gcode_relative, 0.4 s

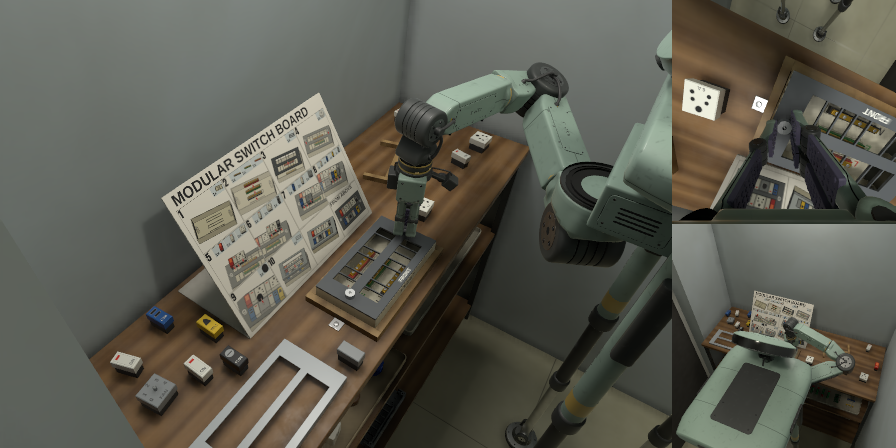R 532 46 867, 0 0 -100, -40 92 0, 17. Base. Camera 235 741 1566, 41 -60 -69, -82 -57 1

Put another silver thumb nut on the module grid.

G91 G1 X-0.6 Y0.3 Z-0.2 A-0.2 B0.0 C-46.4 S11.0
